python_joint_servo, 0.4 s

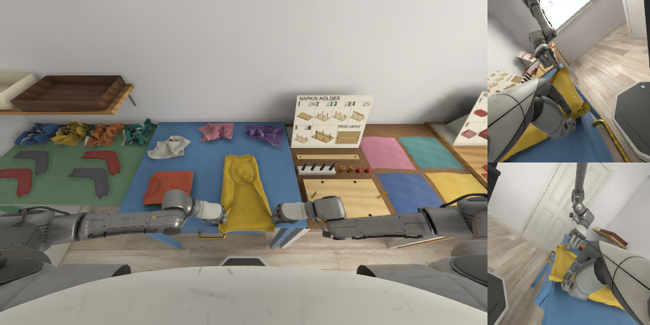R joints 32 64 -97 114 8 11 22, 330 -135 816, 0 40 -92, 7 91 40, 0, tips 17 43 133, 18 58 134, 7 48 68, -11 47 60. L joints 24 56 -80 125 42 -30 -13, 334 108 797, 1 -12 -99, -4 99 -12, 0, tips 18 -43 131, 18 -61 132, 7 -47 76, -11 -44 68. Torso joints 840. Base. Head 0 54. Camera 127 -1 1529, 59 0 -81, 0 -100 0
right.servo_j([0.553, 1.115, -1.701, 1.986, 0.147, 0.198, 0.376])
right.gripper.move(0.000)
right.move_thumb(0.017, 0.043, 0.133)
right.move_index(0.018, 0.058, 0.134)
right.move_middle(0.007, 0.048, 0.068)
right.move_ring(-0.011, 0.047, 0.060)
left.servo_j([0.414, 0.975, -1.391, 2.182, 0.732, -0.529, -0.233])
left.gripper.move(0.000)
left.move_thumb(0.018, -0.043, 0.131)
left.move_index(0.018, -0.061, 0.132)
left.move_middle(0.007, -0.047, 0.076)
left.move_ring(-0.011, -0.044, 0.068)
torso.move(0.840)
base.move(0.000, 0.000, 0.000)
head.move(0.001, 0.943)

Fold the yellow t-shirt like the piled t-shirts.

right.move_thumb(0.018, 0.056, 0.128)
right.move_index(0.020, 0.046, 0.129)
left.servo_j([0.411, 0.959, -1.389, 2.175, 0.724, -0.536, -0.228])
left.move_thumb(0.017, -0.051, 0.129)
left.move_index(0.019, -0.053, 0.131)
left.move_middle(0.007, -0.047, 0.071)
left.move_ring(-0.011, -0.045, 0.063)
